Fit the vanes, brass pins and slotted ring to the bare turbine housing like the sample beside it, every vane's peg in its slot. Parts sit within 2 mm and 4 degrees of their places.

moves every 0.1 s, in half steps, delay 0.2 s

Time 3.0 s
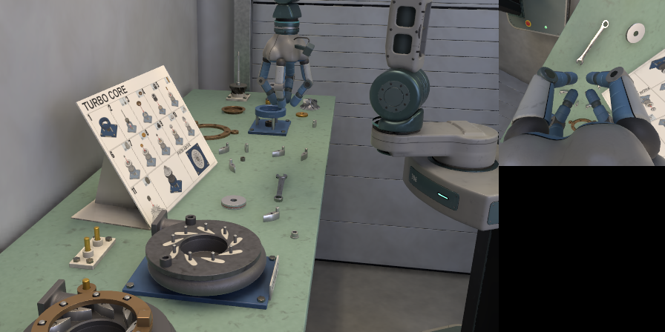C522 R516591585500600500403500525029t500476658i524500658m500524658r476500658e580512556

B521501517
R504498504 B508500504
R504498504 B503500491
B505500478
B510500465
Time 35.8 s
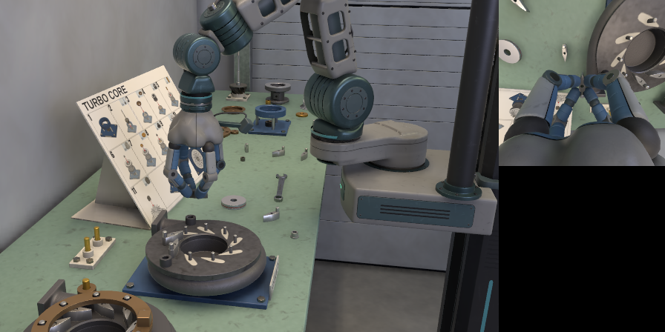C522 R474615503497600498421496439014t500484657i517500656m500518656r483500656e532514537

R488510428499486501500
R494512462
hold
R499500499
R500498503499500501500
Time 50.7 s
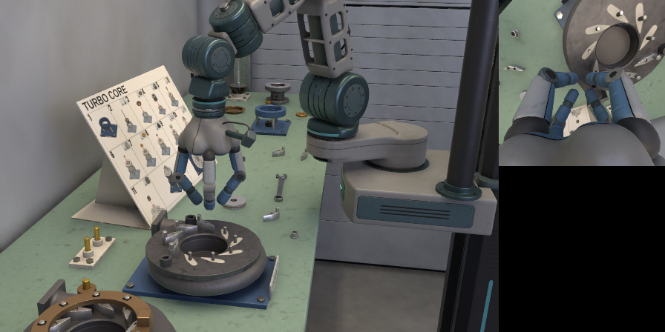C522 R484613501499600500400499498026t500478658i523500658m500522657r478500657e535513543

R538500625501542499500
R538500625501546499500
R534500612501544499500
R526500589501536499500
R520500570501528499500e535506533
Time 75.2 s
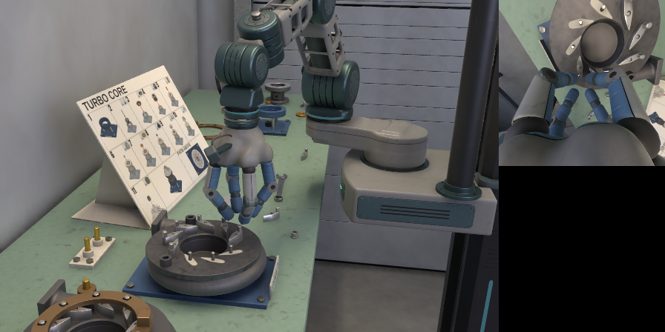C522 R499614487499600500474500596025t500478657i522500657m500522657r478500657e531525547

R543500622501532499500
R542506621501532499500e557476593
R542516618501532499500
R539534610501530499500t500499500
R533556591500524497500
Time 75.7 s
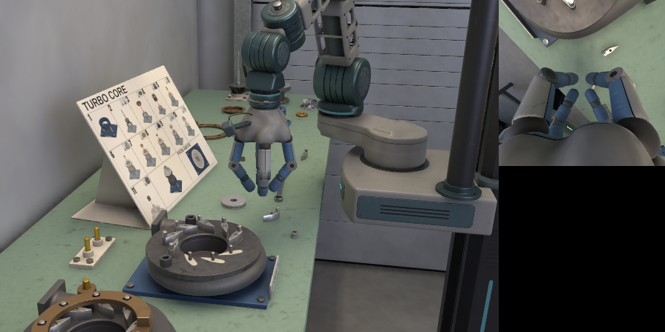C522 R508615515499600500498500600025t500478657i523500657m500522657r478500657e542518568

R520566561500518497500
R511562531501510499500
R504544510501504501500
R501520501
R500504500
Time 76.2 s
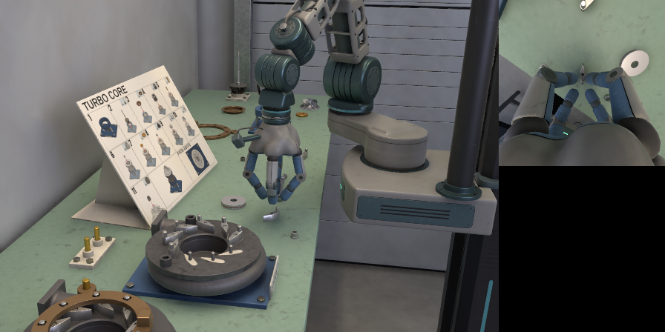C522 R515629532500600500515500599026t500477657i523500657m500522657r478500657e548517577

hold
hold
hold
R499512499500504500500t500497500i503500500m500503500r496500500
R497524500
R499532501500504500500t500498500r497500500
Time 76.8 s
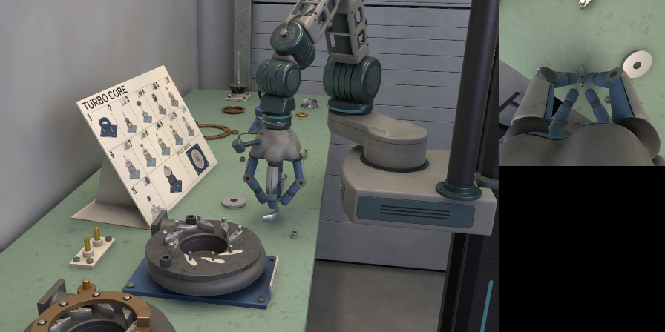C522 R515631532499600500516500599026t500477657i523500657m500522657r478500657e547518575

R500532500
R501526501
R500518500
hold
hold
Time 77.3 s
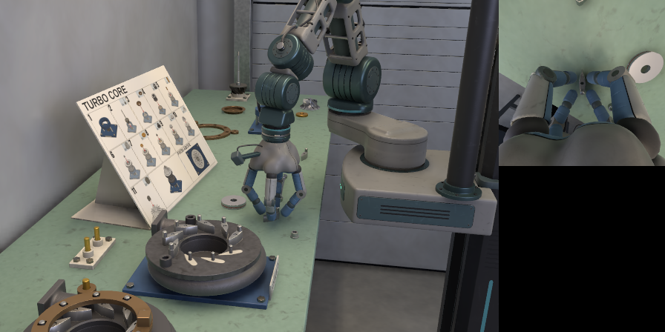C522 R514638532499600500518500598032t500475657i525500657m500525657r474500657e545520572

hold
Rt500505500i495500500m500496500r504500500
hold
Rt500505500i495500500m500496500r504500500
Rt500505500i495500500m500496500r504500500
Rt500505500i495500500m500496500r504500500
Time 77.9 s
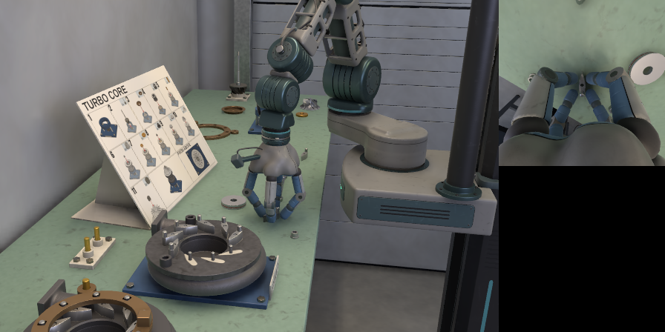C522 R514639533499600500518500598024t500479657i522500657m500522657r477500657e544520572

Rt500505500i495500500m500496500r504500500
Rt500499500i500500499m500501500r505500500
Rt500503498i495500497m500495498r505500498
Rt500507496i489500494m500489495r510500495
Rt500511495i484500492m500484492r513500492
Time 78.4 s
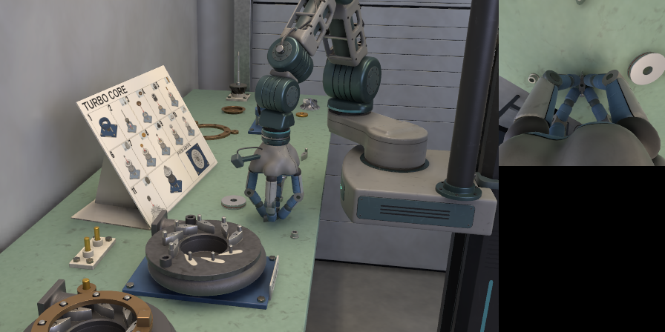C522 R514639532499600500518500598018t500483658i518500658m500519658r481500658e544520572

R500488500
R500464500t500509496
R499436493500502500500i486500493
R495414477500504500500
R485410450501508499500
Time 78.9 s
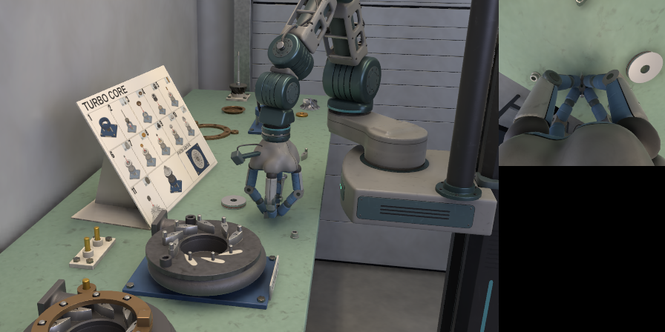C522 R514635532499600500518500598014t500484657i517500657m500517657r483500656e545519573

R474420422501510499500
R469440399501512499500
R465462386500512500500
R464478379500512500500e453534414
R462490378500514500500e452540407
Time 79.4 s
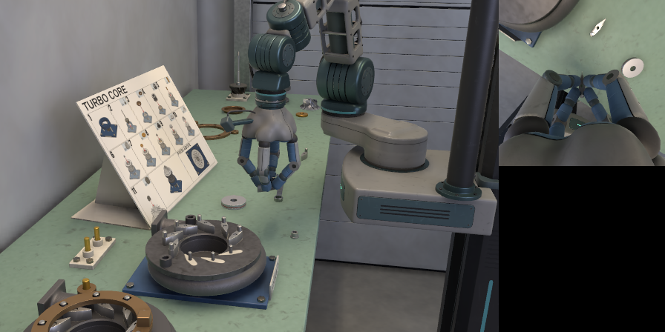C522 R510615517500600500525500597014t500484657i517500657m500517657r483500656e544517572

R468496395500512500500e462548420
R474500422499508501500e482570445
R482500445499506501500e499596462
R487500452499506501500e502614462
R485502447497504500500e492614460
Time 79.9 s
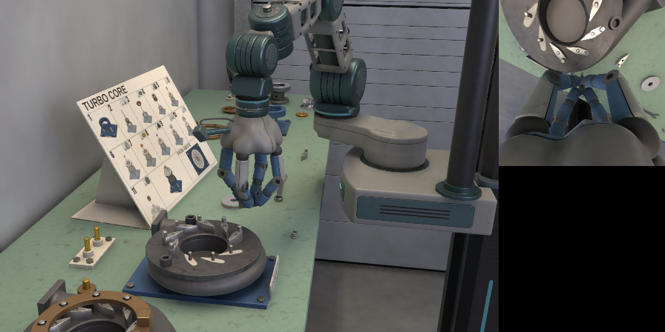C522 R501612489500600501535499594014t500484657i517500657m500517657r483500656e534529551

R478506432497506500500e477602442
R472508413499506501500e462570420
R474518419499506501500e469544425
R484528446e484530452
R493520479e496518479
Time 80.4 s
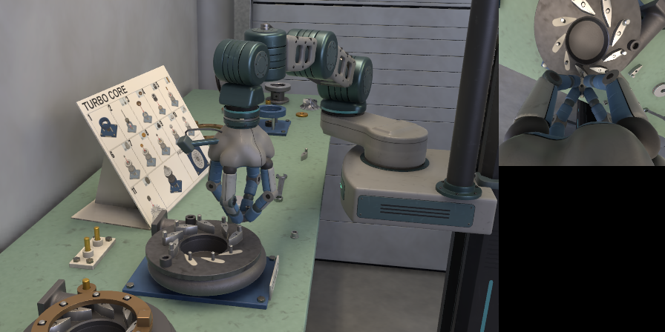C522 R496613471500600501540499592014t500484657i517500657m500517657r483500656e528558532

hold
R499500496
hold
hold
hold
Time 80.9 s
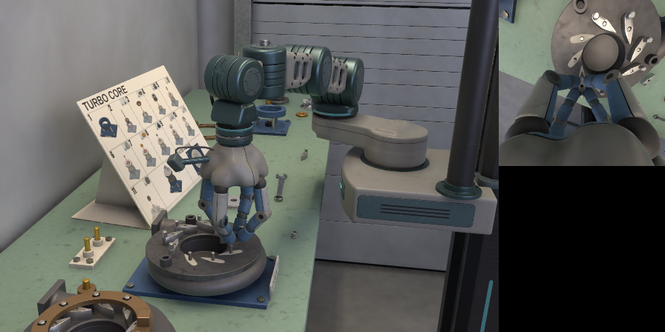C522 R495617466500600500541500591014t500484657i517500657m500517657r483500656e528560529

R497504500
R496508499500498500500
R496510499
R500510500
R500512500
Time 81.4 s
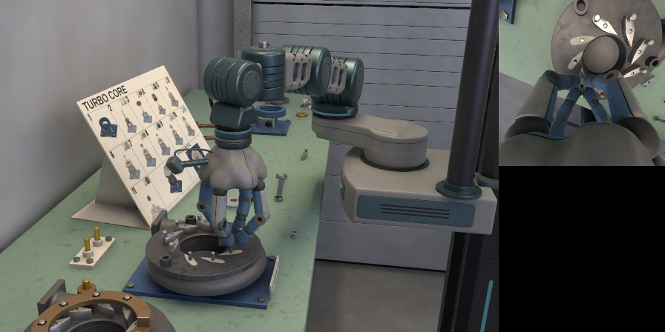C522 R494618465500600500541500591014t500484657i517500657m500517657r483500656e527560529

R500514500e506522492
R500516500
R500516500
hold
hold
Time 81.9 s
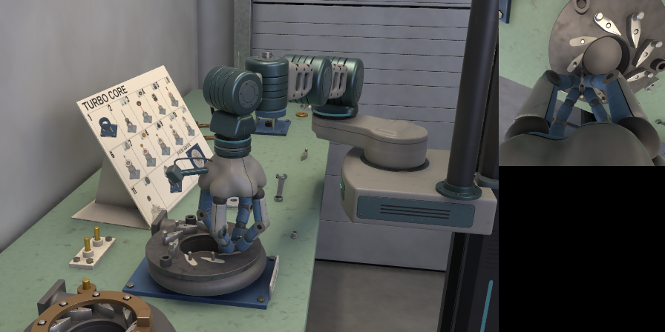C522 R494622465500600500541500591014t500484657i516500657m500517657r483500656e528565528

hold
Rt500506497i490500496m501489495r509500496
Rt500502499i497500499m500496499r503500499
Rt500499500i501500500m500501500r499500500
Rt500497500i503500500m500503500r497500500
R500502500t500497500i503500500m500503500r497500500
hold
Rm500502500
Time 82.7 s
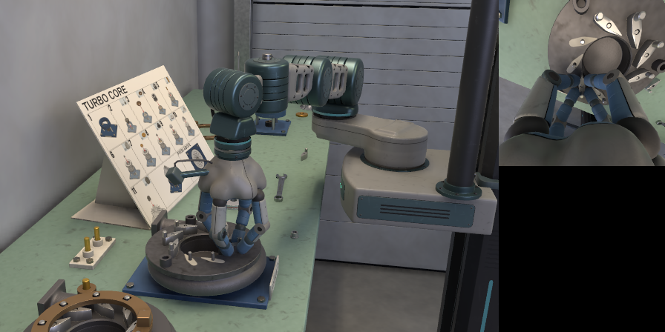C522 R494622466500600500541500591018t500482657i518500657m500519657r481500657e528565528

Rr501500500
R500494500
R500472500
R500450500500494500500t500499500e502456490
R500454500500464500500t500498500i501500500r499500500
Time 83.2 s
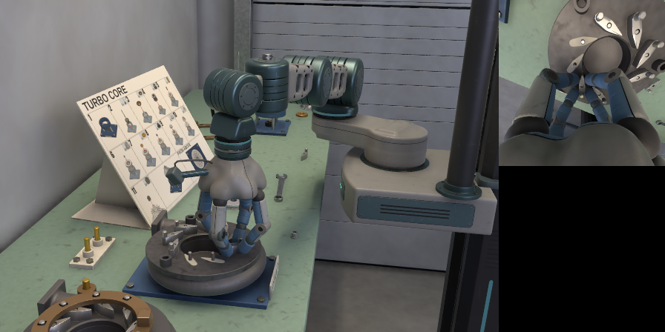C522 R494620465500600500541500591023t500480657i520500657m500522657r480500657e528563528

R500472500500430500500t500498500r498500500
R500488503500408500500i502500500
R501496501500402500500t500499500
R500500500500416500500
R500500500500438500500
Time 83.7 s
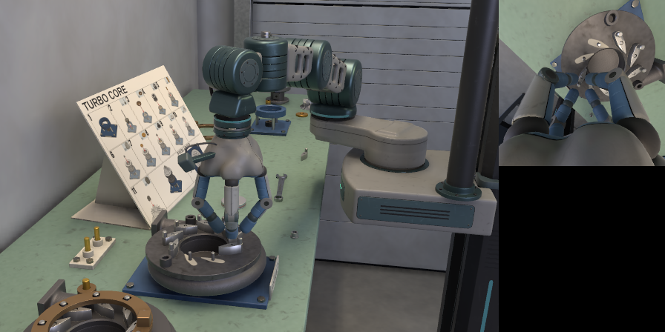C522 R494614466500600500489500599025t500478657i522500657m500522657r478500657e527557528

R500498500500466500500
R500498500
hold
hold
hold
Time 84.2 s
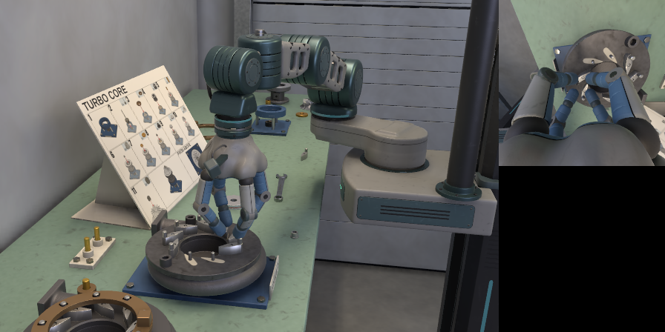C522 R494613465500600500452500588025t500478657i522500657m500522657r478500657e526556530

R507500524
R515500553
R526498587500502500500
R532498608e561478591
R535500622e572440603
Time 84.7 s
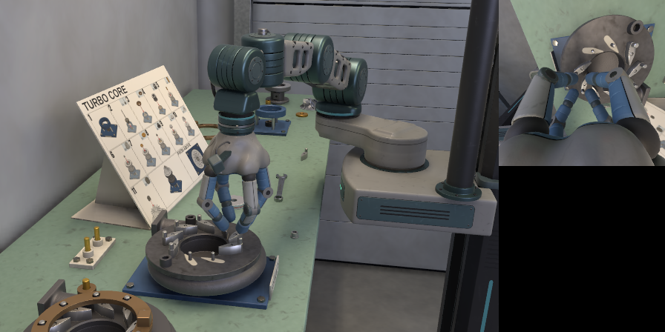C522 R496614473499600500453500588025t500478657i522500657m500522657r478500657e529555535

R538498628501504499500e573410599
R538500631e568396596
R538502631501504499500e561398591
R538504634501504499500e552410588
R539504632501504499500e547422586
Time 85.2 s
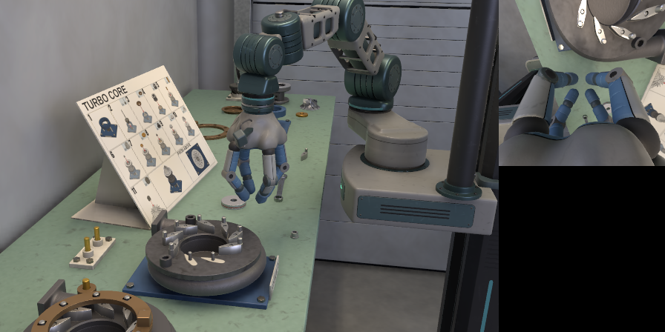C522 R506614508499600499455500589025t500478657i522500657m500522657r478500657e550533565

R539504632501504499500e544432586
R539504632503504497500e543442584
R538504634503504497500e547456580
R538504634503504497500
R539504632503504497500
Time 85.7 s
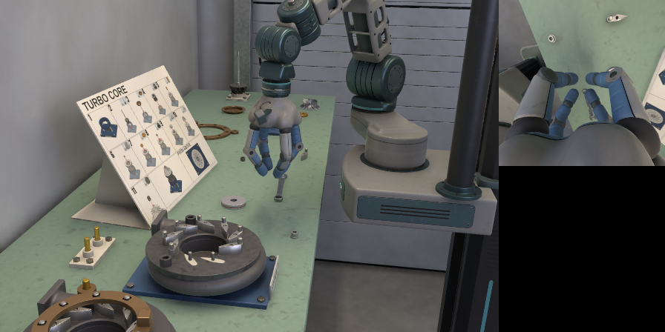C522 R515614539499600499458500591025t500478657i522500657m500522657r478500657e560518583

R539504632501504499500
R538504631501504499500
R538502631503504497500
R538502631503504497500
R538502631501504499500
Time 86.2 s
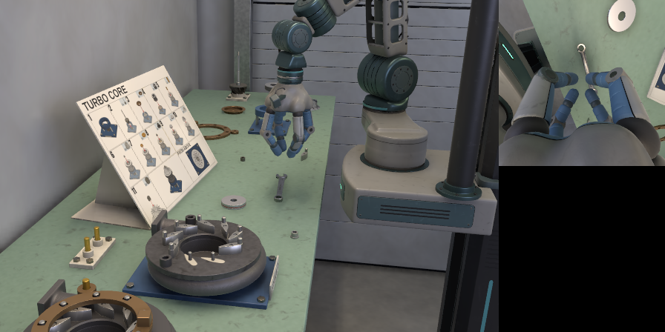C522 R524615574499600499461501592025t500478657i522500657m500522657r478500657e579512600

R538502631503504500500
R538504631503504500500
R536508629501504499500
R536516626
R532536616501502499500
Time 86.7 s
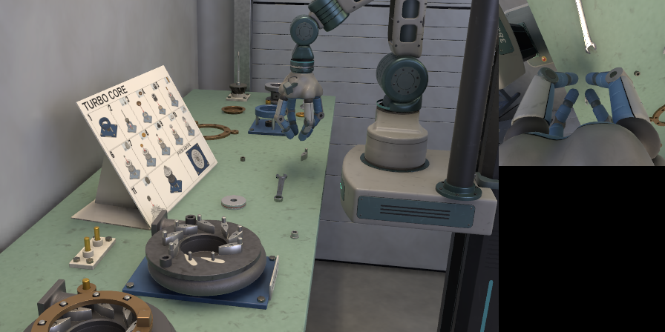C522 R534616608499600499464500593025t500478657i522500657m500522657r478500657e594512603

R525554598503502500500
R515560561503502500500
R507554527
R501534507
hold
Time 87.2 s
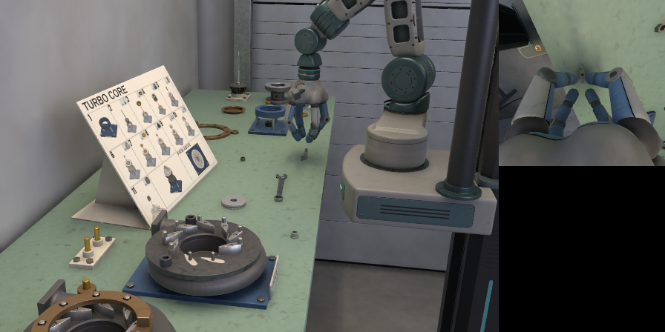C522 R540629632499600499466501594025t500478657i522500657m500522657r478500657e586513608

hold
R499500499
hold
hold
hold
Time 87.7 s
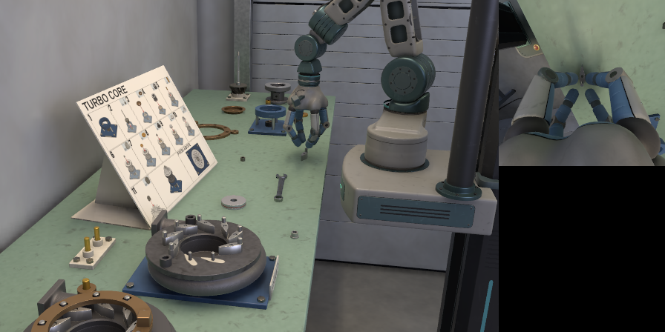C522 R540630633499600500466500594025t500478657i522500657m500522657r478500657e585514609

R499512499t500497500i503500500m500503500r496500500
R497524500
R497532500e481514512
R500532500
R503526500500502500500
R499518501
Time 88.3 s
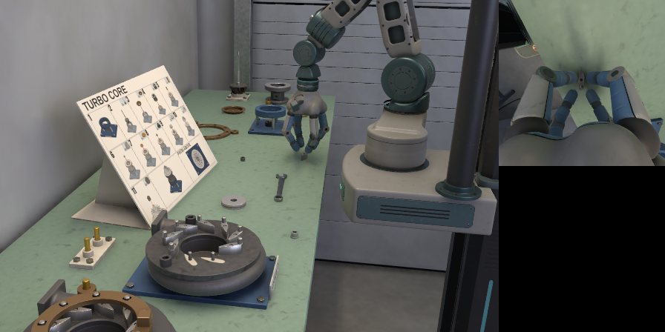C522 R540636633500600500466500594031t500475657i525500657m500525657r474500657e581516611

hold
R500502500
hold
hold
hold
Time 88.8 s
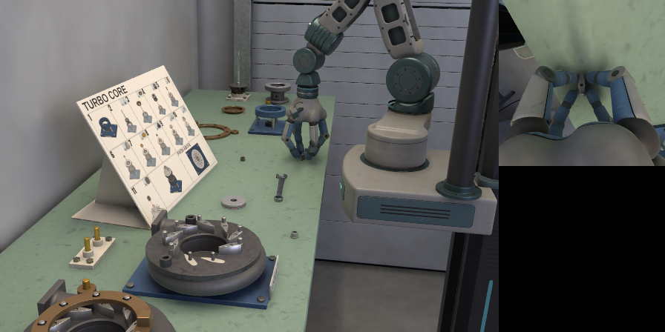C522 R540639633500600500467500594031t500475657i525500657m500525657r474500657e579517612

Rt500504500i495500500m500496500r504500500
hold
Rt500504500m500496500
Rt500504500i495500500m500496500r504500500
Rt500504500i495500500m500496500r504500500
Rt500504500i495500500m500496500r504500500
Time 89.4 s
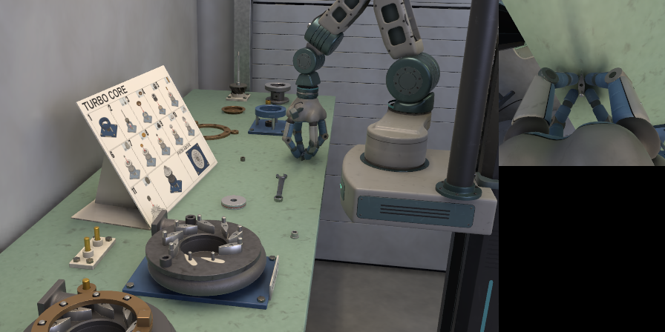C522 R540639633500600500467500594024t500479657i521500657m500521657r478500657e579517612

Rt500500501i499500500m500496500r504500500
Rt500502499i496500498m500497499r503500499
Rt500506497i490500495m500492496r508500496
Rt500510495i485500492m500486493r514500493
R500486500500498500500t500509495i485500492m500486492r514500492
R501462499500496500500
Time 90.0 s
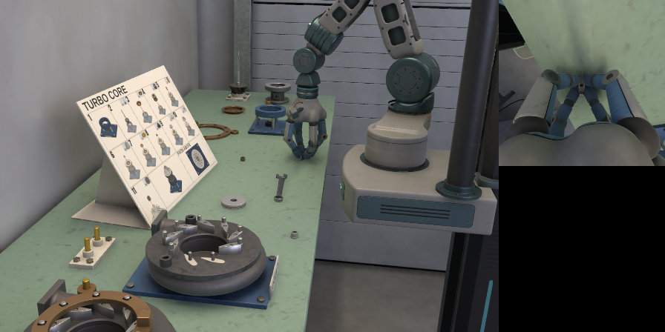C522 R540639633500600500467500594016t500483657i517500657m500517657r481500657e579517612

R496432490500480500500r513500493
R492406474500456500500
R482402447500434500500
R474418416500420500500
R466442393501410499500
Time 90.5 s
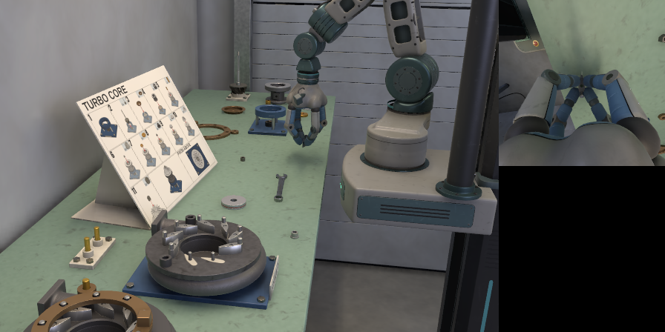C522 R539626630499600500452500588014t500483656i516500657m500517656r482500656e589513607

R462466381500404497500
R461484374499398499500
R460494372499394499500
R462498375499394499500
R462500378499394499500
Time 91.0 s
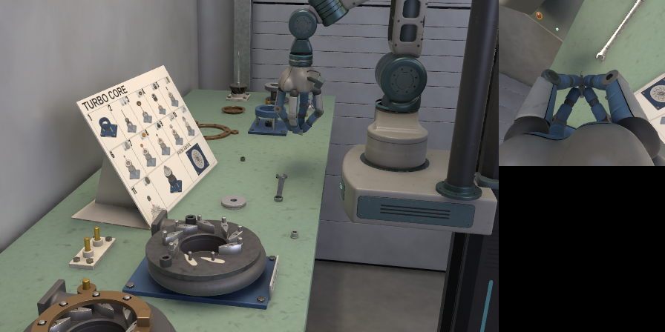C522 R530612600499600500401499516014t500483656i516500657m500517656r482500656e592512604

R462500381500394500500e428502486
R462500383499394501500e425502475
R465500383497394500500e423504469
R464500385497394500500
R462500383500396500500
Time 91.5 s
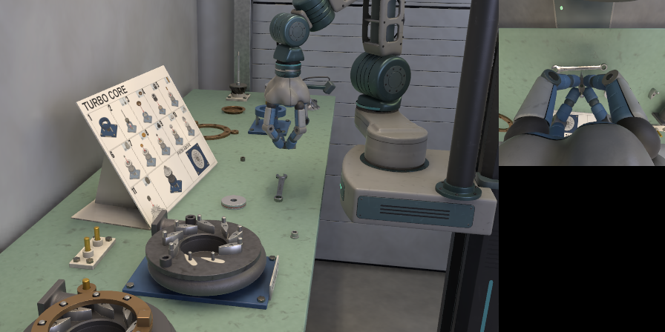C522 R522612571500600501425500434014t500483656i516500657m500517656r482500656e577512601

R464500382500396500500
R464500382499394501500
R462500381499394501500
R462500378499394501500
R459500375499396501500
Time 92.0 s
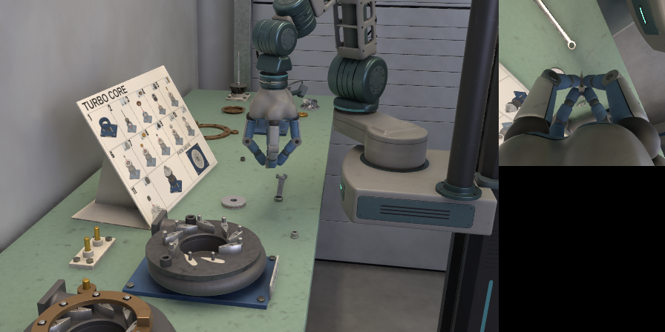C522 R512612540500600500512500401014t500483656i516500657m500517656r482500656e555514587

R459500375499398501500
R461500374499402501500e443536404
R461500374500408500500
R461500376499414501500
R458500373499418501500
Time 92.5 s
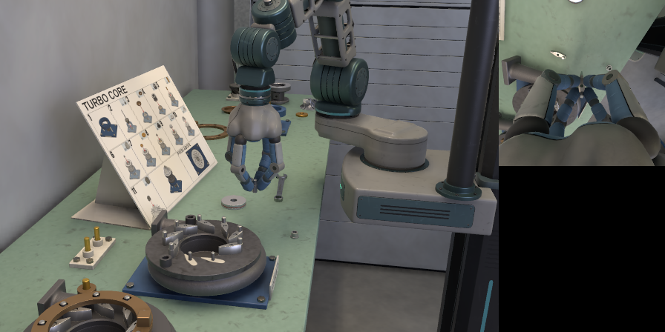C522 R502612507500600500587500451014t500483656i516500657m500517656r482500656e538520563

R458500373499424501500
R459502378499434501500
R462508383499444501500
R470516406499456501500
R480526439499472501500
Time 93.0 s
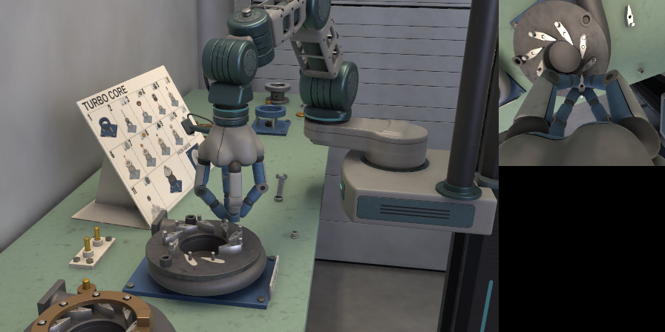C522 R492612473501600501598499521014t500483656i516500657m500517656r482500656e525531535

R488524473497488503500
R493512493
R497502500499500501500
hold
hold
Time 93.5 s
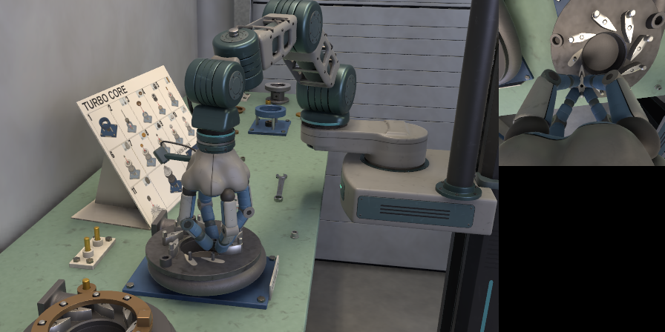C522 R488617459500600500590500543014t500483656i516500657m500517656r482500656e520538522

hold
hold
R497504503
R496508504
R496510504
R499510501
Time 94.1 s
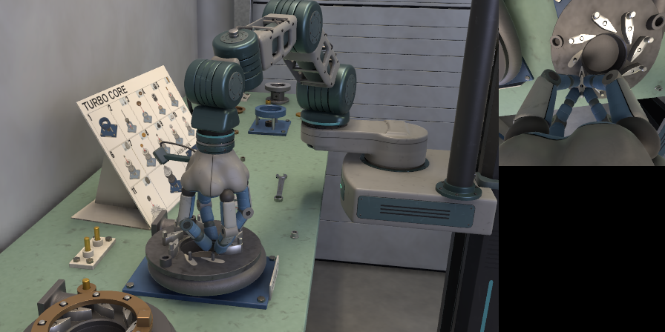C522 R487618459500600500590500543014t500483656i516500657m500517656r482500656e520538522

R500512500
R500514500
R499516501
R499514501
R500508500
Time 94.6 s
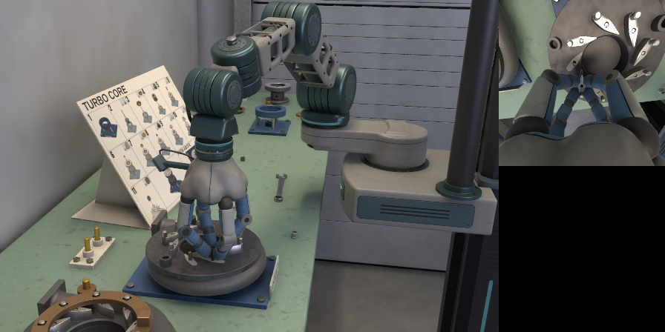C522 R487621459500600500590500543014t500483656i516500657m500517656r482500656e520539521

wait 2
Rt500505498i490499495m500490495r510499495
Rt500502499i497500498m500497498r503500498
Rt500499500i501500500m500501500r499500500
Rt500497500i503500500m500503500r497500500
hold
